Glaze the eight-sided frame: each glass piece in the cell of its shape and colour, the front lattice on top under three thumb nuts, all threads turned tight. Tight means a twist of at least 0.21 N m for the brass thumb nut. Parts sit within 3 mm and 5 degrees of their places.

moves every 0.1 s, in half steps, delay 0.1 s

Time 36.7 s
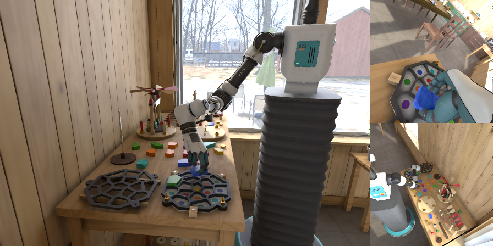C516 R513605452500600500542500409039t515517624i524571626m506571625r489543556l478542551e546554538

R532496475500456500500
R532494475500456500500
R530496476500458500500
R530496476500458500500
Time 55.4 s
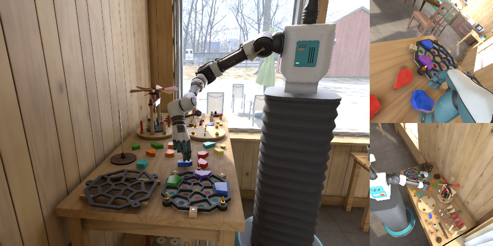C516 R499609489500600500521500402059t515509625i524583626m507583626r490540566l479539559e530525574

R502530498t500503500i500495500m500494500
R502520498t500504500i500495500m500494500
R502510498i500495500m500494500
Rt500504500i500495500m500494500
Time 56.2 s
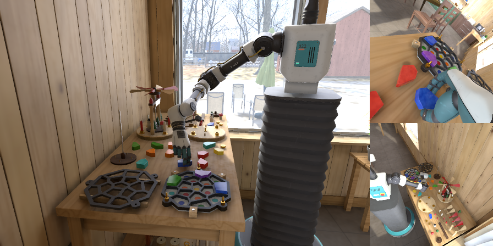C516 R499615489500600500521500402039t515516625i524572626m507569626r490540566l479539559e534533572

Rt500506499i499496499m500497499
Rt500512498i500493499m499496498r500500497l500501498
Rt501518497i500491498m499495497l501500497
Rm500494497r500500497l501501497
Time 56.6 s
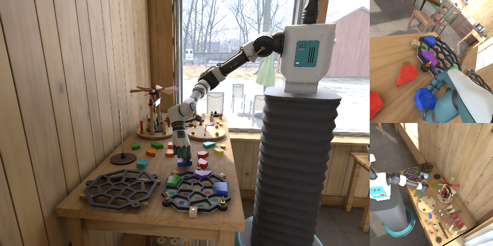C516 R499615489500600500521500402038t515517624i524571626m506568626r490540565l479539558e534533572

R502494498i499491498m500493497r500500497l501501497
R503482497r500500497
R502466490500502502500r500500497l500500498
R499452469500512502500r500500497l500500498
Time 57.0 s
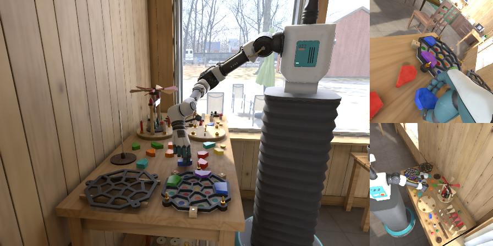C516 R499612489500600500520500402037t515517624i524570625m506568625r490540561l479540555e533531573

R499448442500522500500
R498458411500532500500r500501497l500501498
R499474395500538500500
R497488387500544500500
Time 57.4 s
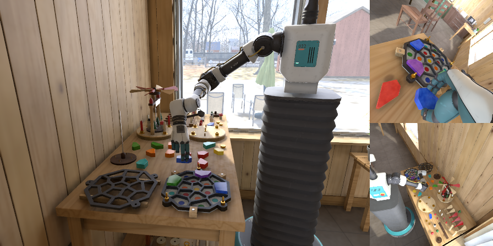C516 R498605478500600500506500400037t515517624i524570625m506568625r490541558l479540552e533534570

R495492384500544500500t502516497r500501499l500501499
R496496382500544502500
R496496382500544502500
R497498385500544502500r499501499
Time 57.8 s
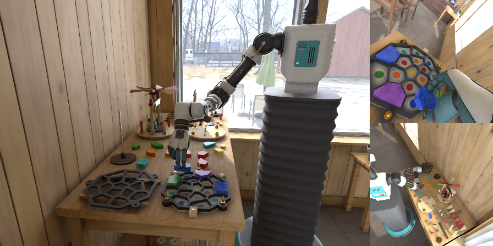C516 R497604453500600500474500404037t515518624i524570625m506568625r490542557l478542551e548556542

R497496385500544500500
R499498385500544502500
R499498387502542502500
R499500397502538502500
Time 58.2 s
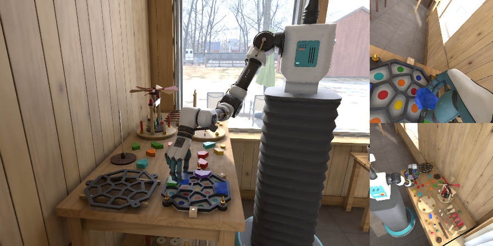C516 R496605432500600500448500415037t515518624i524570625m506568625r490542556l478542551e558557516

R498500409500534502500
R500506436500524502500
R501510461500516502500
R502508484
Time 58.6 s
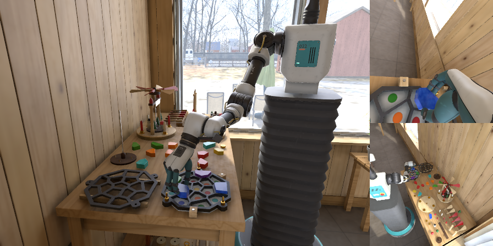C516 R495606418500600500433500425036t515518624i524570625m506568625r490542556l478542551e561551499

hold
hold
hold
hold
hold
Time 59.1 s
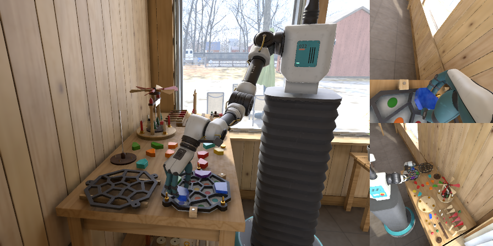C516 R495607417499600500433500426036t515518624i524570625m506568625r490542556l478542551e561550498

R503496503
hold
hold
R503494503
hold
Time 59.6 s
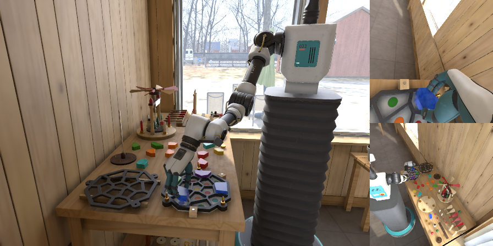C516 R495607417500600500433500426036t515518624i524570625m506568625r490542556l478542551e562551498

hold
R502506500500502500500
R503516503500504500500
R503520503
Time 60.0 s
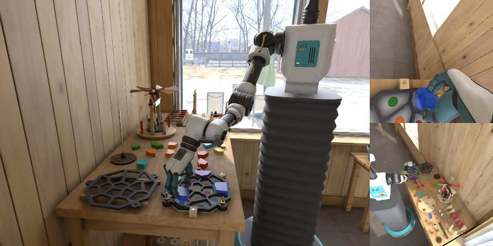C516 R495608418500600500432500427036t515518624i524570625m506568625r490542556l478542551e562551498

R503514503
R502510500
R502508500
R502508500
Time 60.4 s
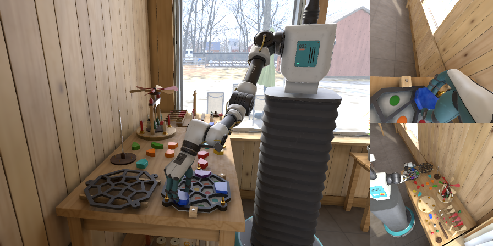C516 R495612418500600500431500427036t515518624i524570625m506568625r490542556l478542551e562550497

R503506503
hold
hold
hold
